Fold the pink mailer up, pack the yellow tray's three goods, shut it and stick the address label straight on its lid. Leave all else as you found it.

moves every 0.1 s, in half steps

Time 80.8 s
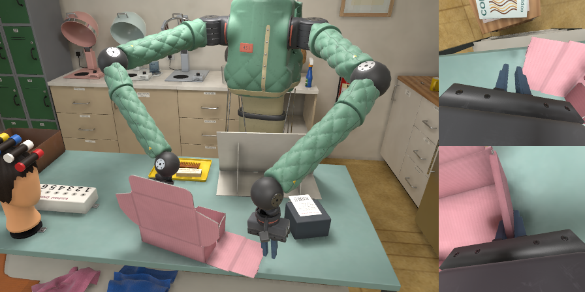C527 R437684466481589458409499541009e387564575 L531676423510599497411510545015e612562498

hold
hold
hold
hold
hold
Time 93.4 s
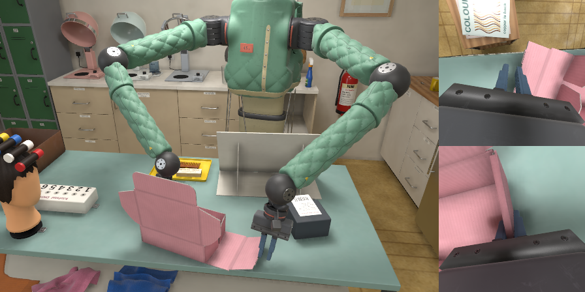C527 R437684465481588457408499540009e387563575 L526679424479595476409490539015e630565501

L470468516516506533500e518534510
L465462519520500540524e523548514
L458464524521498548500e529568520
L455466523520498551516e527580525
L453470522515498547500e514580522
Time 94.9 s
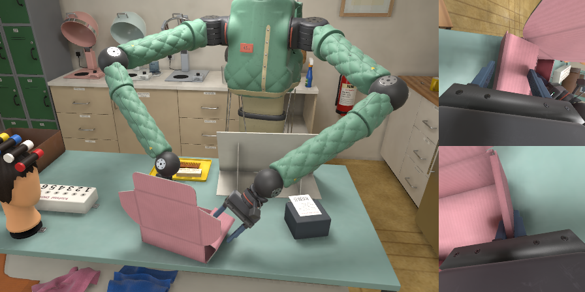C527 R437684465481588457408499540009e387564575 L491669440432571481427440533070e630573502

L463504520479496466500e407434471
L472506515477496463493
L483514511477498463500
L498522504481498465493
L507526500486498469500e435498493
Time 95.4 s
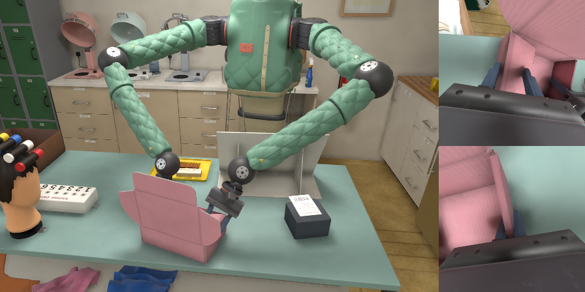C527 R437684465480588457408499540009e387564574 L485671442456583464413471540047e614563498

L509524499490498476500
hold
L506502501
L506500501
hold
hold
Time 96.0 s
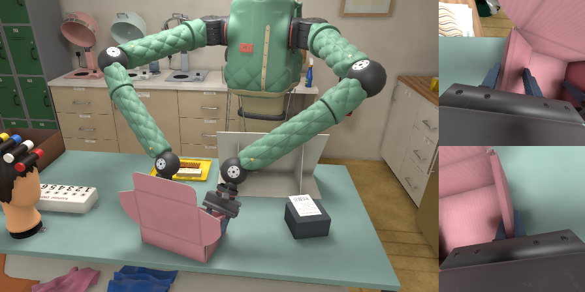C527 R437684465480588457408499540009e387563575 L486675442465585460410482540047e609562497

R498508501493500504490 L504512502497500492495
R498498501493500504511 L504522502493500485489
R498492501 L503526501492500484500
R498486501495502503520 L506520501493500485495
R500478500 L508516502495500489500
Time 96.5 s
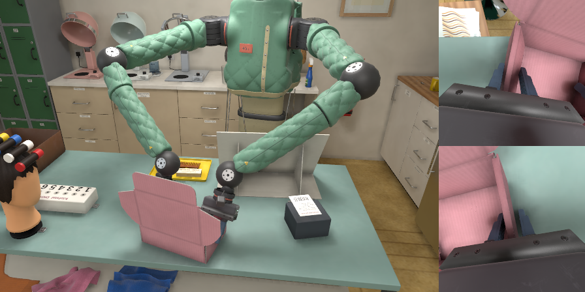C527 R437683465480588456409499541030e387563575 L487680441474586457409493540032e604563497

R503470501497500502500 L508510502496500490496
R504476502 L507508500497500492500
L506504501497500495494
L507504500498500497500
L509504499499500498490
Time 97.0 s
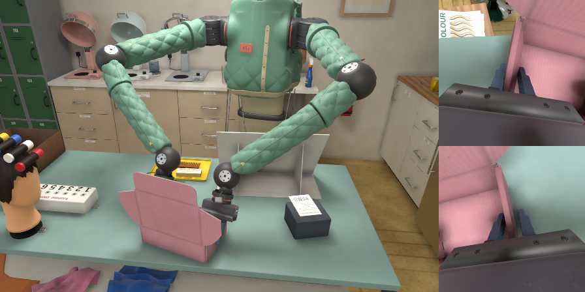C527 R437680465479587455409499541030e386561576 L487681441478586454409499541026e601563497

L511504498499500498490
L509506499498500497490
L509508499
L507508500500500496492e472508501
hold
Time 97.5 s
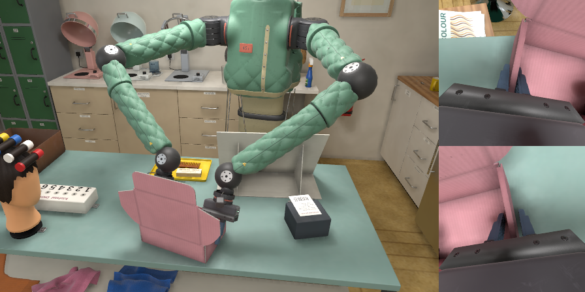C527 R437680465479587455409499541030e386562576 L488681441478586454409498540012e602562497

L506508501499500498495
L506508501499500498495
L506510501
L504514502
L504518502
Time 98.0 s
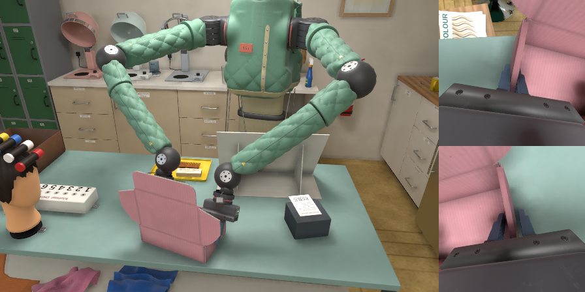C527 R437680465479587455409499541030e386562576 L489681441479586454409500541009e601562497

L504522502
L506526501
L506530501
L506532501
hold
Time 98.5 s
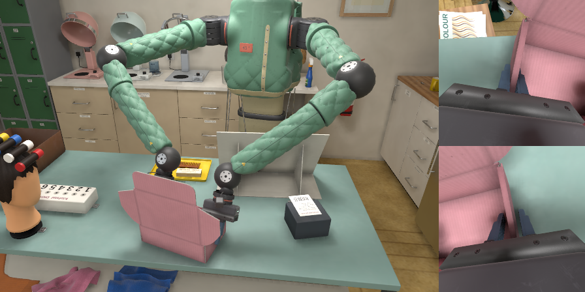C527 R437680465479587455409499541030e386562576 L489681441480586454409500541009e601563497

hold
L506532501
hold
hold
L506534501500500500509
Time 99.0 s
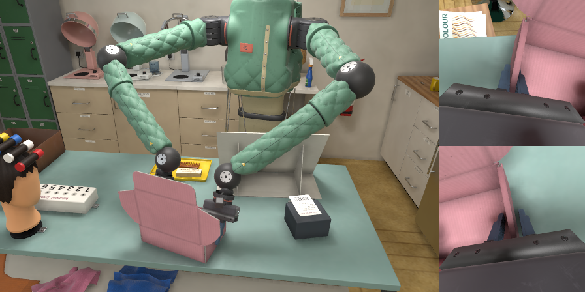C527 R437680465479587455409499541030e386562576 L489682441480586454409500541009e601563497

L506536501
L506540501
L503538501
L502526499
L501530497
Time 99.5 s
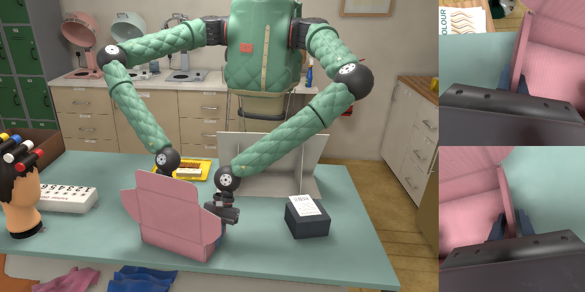C527 R437680465479587455409499541030e386562576 L489684441481588456409500540010e600564497

L502532496
L502532496
L502534496
hold
hold
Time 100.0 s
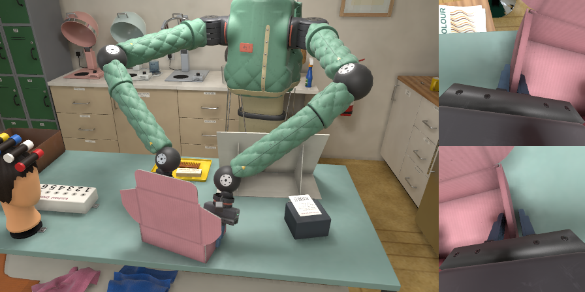C527 R437680465479587455409499541030e386562576 L489685441481588457409500541010e599565497

L500532496
L500526496
L500520496
L501518494e488522503
Re507500493
hold
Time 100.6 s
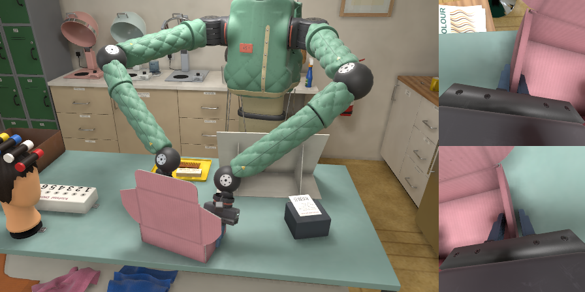C527 R437680465479587455409499541030e386562576 L489685441481588457409500541010e599564497

hold
L500508496
L500498496493500504511
L501492497
L501486497493500504520
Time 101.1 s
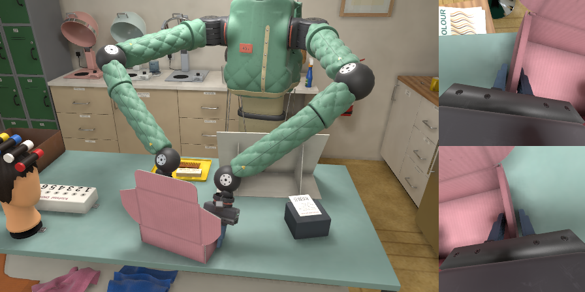C527 R437680465479587455409499541030e386561576 L489684441480588456409500541029e600563497

L503476501
L502468503
L502476503
hold
L501498502
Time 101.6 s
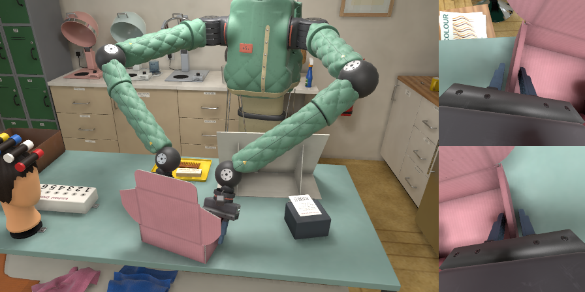C527 R437679465479587455409499541030e386561576 L489680441479586454409499541030e603561497

hold
R501500502500500500492
R500504500
R497510499500502500484
R499510498
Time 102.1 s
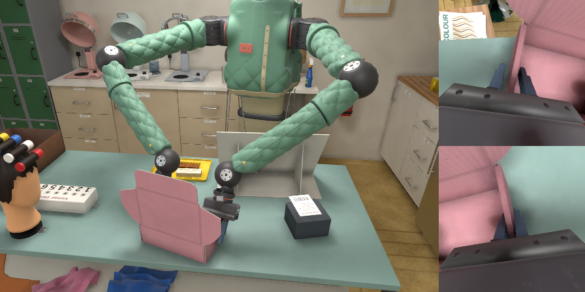C527 R436681465479587455409499541014e386562576 L489680441479586454409499541030e602561497

R501508502498500501495
R503504501
R502504503
hold
R502506503500500500495
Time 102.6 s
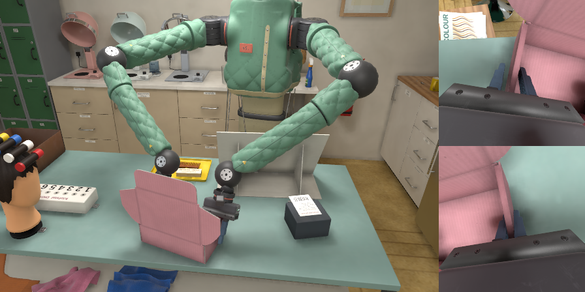C527 R436682464479586454409499541009e386563576 L489680441479586454409499541030e602561497

R502506503500500500495
R502506503501500502495
hold
R502508503
R502512503
R502514503
R502518503
R502522503
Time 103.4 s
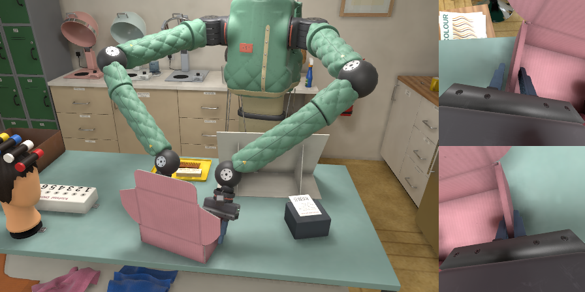C527 R436682464479587455409499541009e386563576 L489680441479586454409499541030e602562497

R502526503
R502528503
hold
hold
R500532504500500500509e520520483
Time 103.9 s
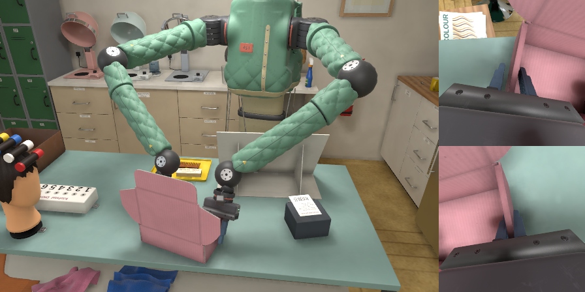C527 R436682464479587455409499541009e387564575 L489680441479586454409500541030e602562497

R500534504e520522483
R500538504e519532486
R499526503
R498528501
R497530499
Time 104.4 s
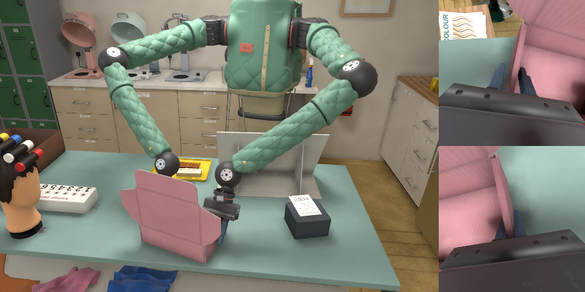C527 R437684465480588457409499541010e388564575 L489680441479586454409499541030e602562497

R497532499
R497534499
hold
R497534499
hold
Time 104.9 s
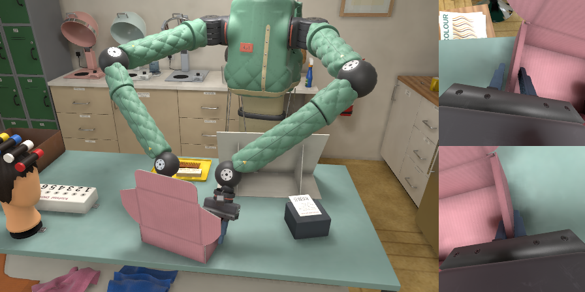C527 R437685465480588458409499541009e388564574 L489680441479586454409499541030e602562497

hold
R496526498
R496520498
R496518498
hold
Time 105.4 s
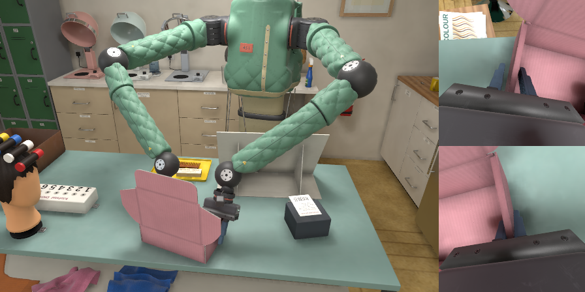C527 R437685465480588458409499541009e388564574 L489680441479586454409499541030e602562497

hold
R497506499
R497498499493502504511
R497492499
R499484498493500504520e507500493
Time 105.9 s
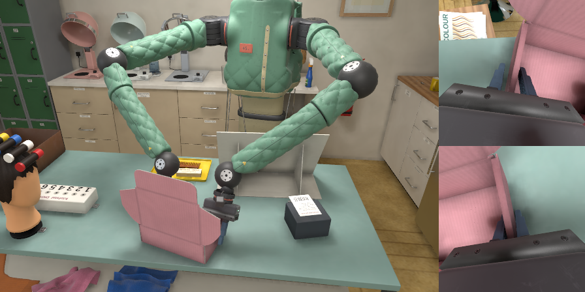C527 R437684465480588457409499541016e387564575 L489680440479587454409499541030e602562497

R500476500e510498489
R504470502e506496494
R502478503e507500493
hold
hold
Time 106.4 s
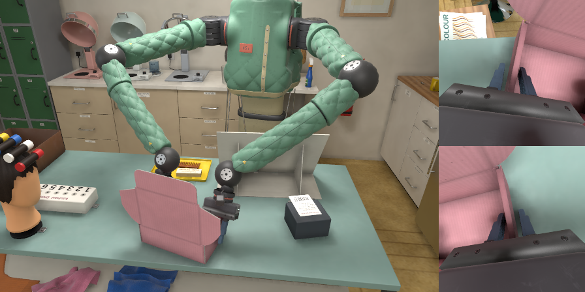C527 R436680465479587455409499541030e386561576 L489679441479586454409499541030e603561497

R503498501
R503496501 L503496501
R501488502 L503480501
R501478502 L501458502e487480498
R502464503 L501430502
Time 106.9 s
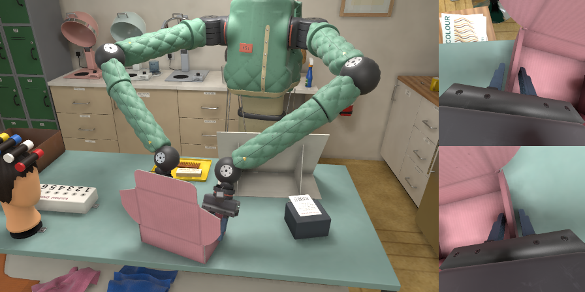C527 R436678464479587455409499541030e385560576 L489676440479586454409499541030e603558497

R502450503 L501414502500504500500
R503432505500502500500e499474498 L506418499500514500500e510460496
R505420511502504499504e496464500 L509426495500526500500
R509440537502512496500e491476508 L515442493499542503500
R511470564505522492500e486496516 L520454490500552504500e530468503
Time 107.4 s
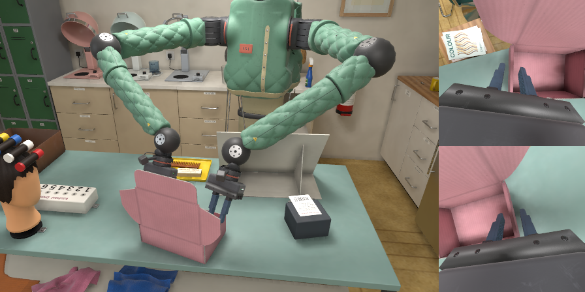C527 R437662470478587457412500547034e381551580 L491656439468586460420499561030e611545497

R512488577507528489506e484506519 L521460489499556506503e515458502
R512496580507528489500e486512518 L521466492499554506500e511468503
R509498579505528490500e486514518 L517470494498548504500e523504502
R512500580505528490505e486516518 L517474497499546503500e546558502
R513500581507528489500e485516521 L520474497499548503500e562604509
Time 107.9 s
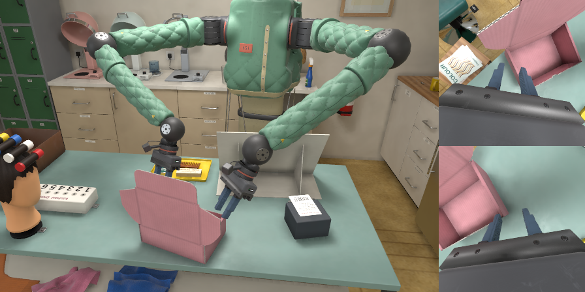C527 R439661490477592467427506568045e375551588 L495648437451584478455497589033e622539498

R516500582507530489500e486516523 L523474495500550504500e558628511
R515498585507530489500e483514525 L526472493500552504500e546630517
R516498594509532488505e481516530 L526468496499556506500e521630515
R516500610509538485500e477520538 L528462492499564506500e501624516
R518500620508542483505e475520546 L529460487499570506500e473596510
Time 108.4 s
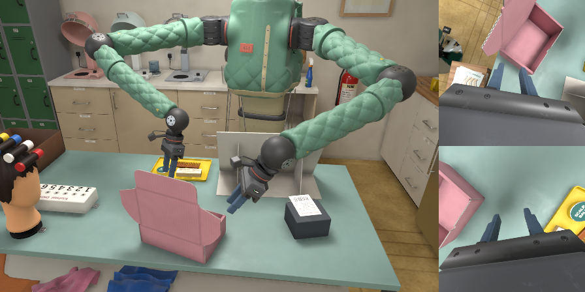C527 R444661515481596480452508587055e368553599 L501639434443582506506497600033e635567503

R519500629510544482500e473522552 L521464480499572506500
R519500634512548481505e471526560 L505468466499564506500
R521500637512548481500e470522566 L483478449499538503500
R521500637512548481505e472520569 L469488439
R524500633512548481500e472522573 L467496443
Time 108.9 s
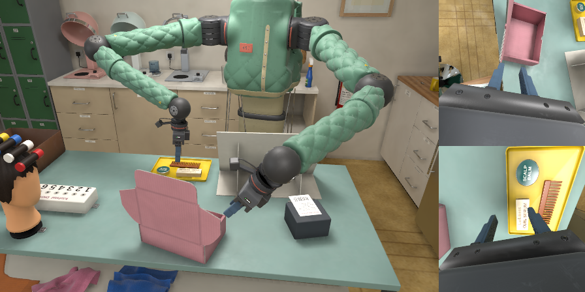C527 R449661550492600496494504600065e359558618 L499634421446580527542498591033e618573500

R524506626510544482500e475524574 L474496455
R520518608507530489500e485524556 L488496477
R516530587504514495500e493524535
R513530560502504499500 L506500501497500499500
R509522534
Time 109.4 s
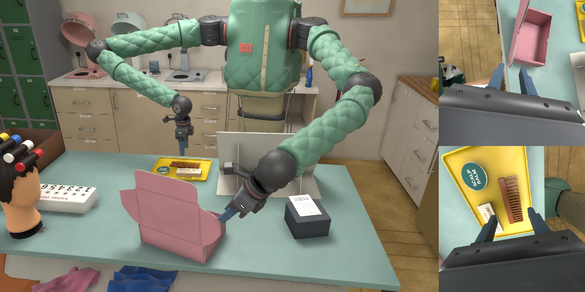C527 R452667572499600500513500599065e354564633 L497634417447581526542498591033e609572499

R505510516
R501502506
hold
hold
hold
hold
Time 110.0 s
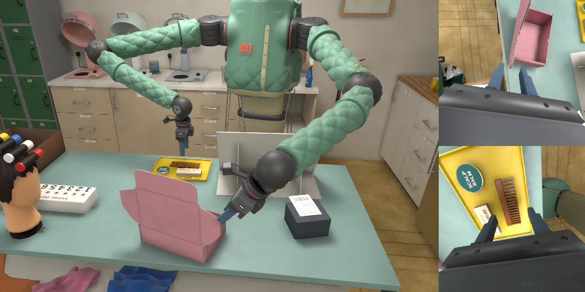C527 R452668574499600501513500599065e354565634 L496634417447581526542499591033e609572499

L507496503
L507496503
L507496503
hold
hold
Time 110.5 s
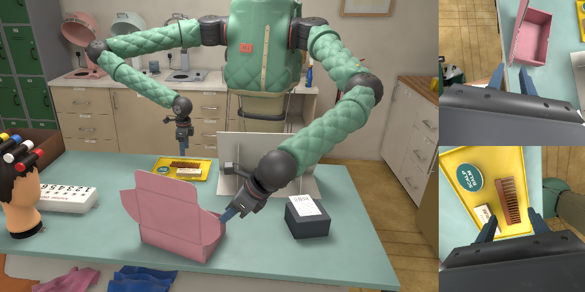C527 R453668574499600501513500599065e354565634 L497634417447581526542499591033e610572499

hold
R504520500500502500500
R505542497500504500500
R505554497500506500500e513526471
R503550498
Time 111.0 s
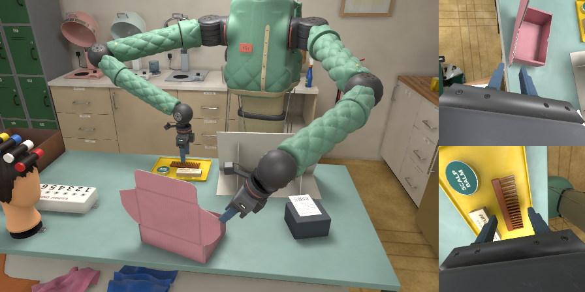C527 R453677573499600501516499599065e355568632 L497634417447581526542499591033e610572499

R503542498
R501532502500502500500
R501520502
R502514503
R504508502
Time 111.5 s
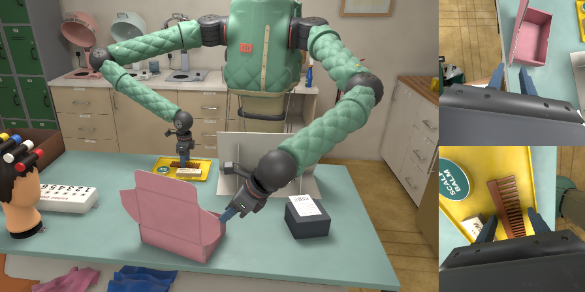C527 R453685573499600501517499599065e357573630 L497634417447581526542499591033e610572499

R503504501
hold
hold
R503498501500500500460
R504498502500500500460
R502498503498500501460
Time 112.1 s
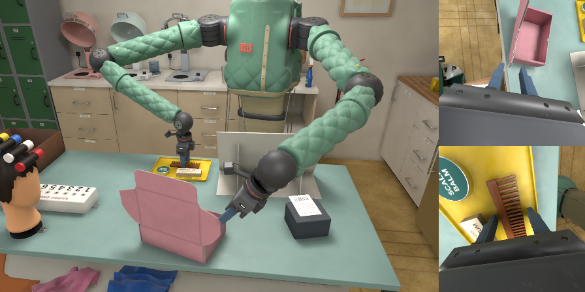C527 R453685572499600501517499599052e357573630 L497634417447581526542499591033e610572499

R501496502498500501460
R501498502500500500490
R503498501500500500490
R503498501500500500490
hold
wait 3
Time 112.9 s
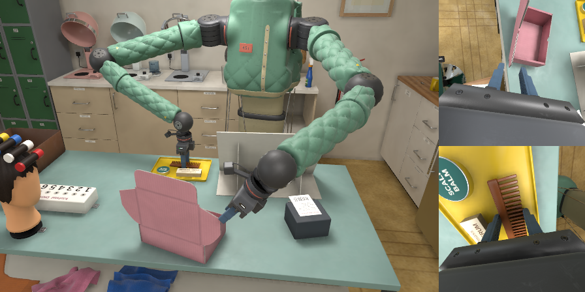C527 R453685572499600500517500599047e357574630 L497634417447581526542499591033e610572499

R504470502e501484490
R504442500
R506418487500502500500
R507410470501506502500e498464482
R513410445501508502500e507464458
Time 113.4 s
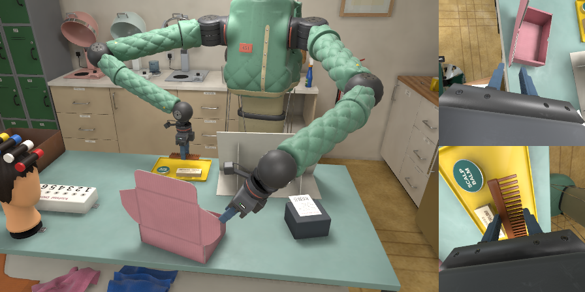C527 R454671569499600500519500598047e355566630 L497634417447581526542499591033e610572499

R517426421500508500500e516470438
R522452395500510500500e527482415
R523480378500510500500e540498400
R525494369500510500500e549504392
R526496371498510501500e550506398
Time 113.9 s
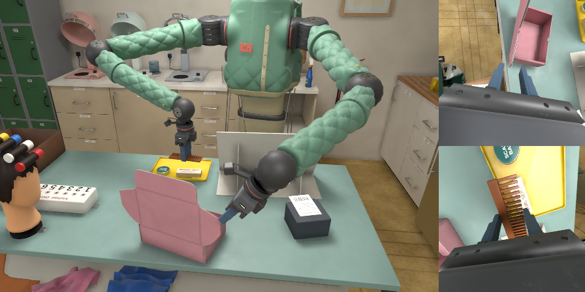C527 R458661541499600501527499596047e363562610 L497634417447581526542498591033e610572499

R524494372498510501500e553510404
R525494369498510501500e557512406
R524494372498510501500e563512407
R524496372498510501500e565512411
R524496372497510499500e570514412
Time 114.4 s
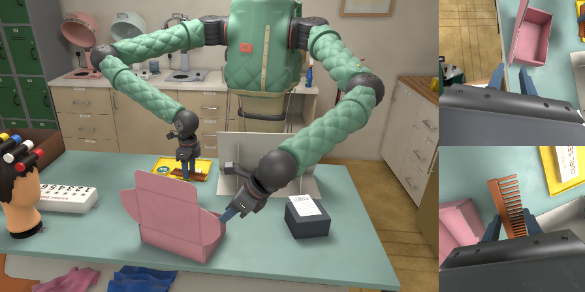C527 R464660507499600501536499593047e377563587 L497634417447581526542499591033e610572499

R524498375497510499500e574514414 L501496502
R520498384498508501500
R519498387498506501500
R518500392
R517502395e585522429
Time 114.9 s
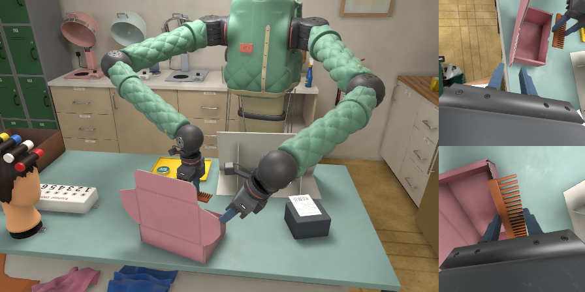C527 R470660475500600501542499591047e394566569 L497634417447581526542499591033e611572499

R516506408e581522438
R514512421e578526444
R507534451e565538460
R501554478e547546478
R496566498e538550486
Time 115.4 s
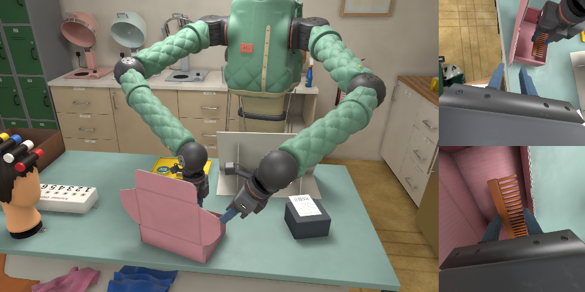C527 R473668457499600501542499591047e408571559 L497634417447581526542499591033e611572499

R496564505
R496554505
R498540504
R499532503
R499526503
